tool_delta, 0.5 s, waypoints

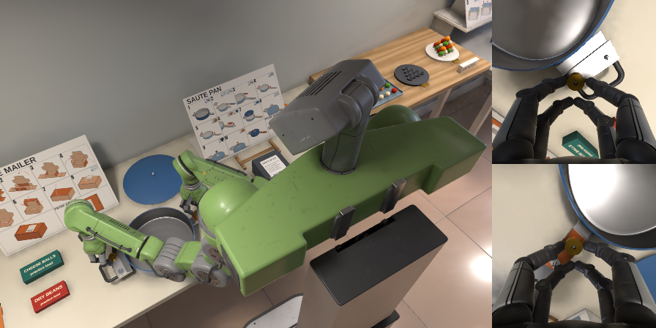R -213 1155 754, 0 100 0, -98 0 18, 25, tips 19 -20 146, 18 22 146, -18 7 147, -18 -6 147. L -508 1158 577, 0 100 0, -7 0 -100, 28, tips 19 25 146, 18 -19 147, -18 -7 147, -18 7 147. Base. Camera 2041, -3 77 64, 100 3 0

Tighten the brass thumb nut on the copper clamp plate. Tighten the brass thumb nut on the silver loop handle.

R500498500500500516478t500533482i500454473m500458466r500544464 L500498501500500515477t500465484i500546470m500542466r500458466 B500500500
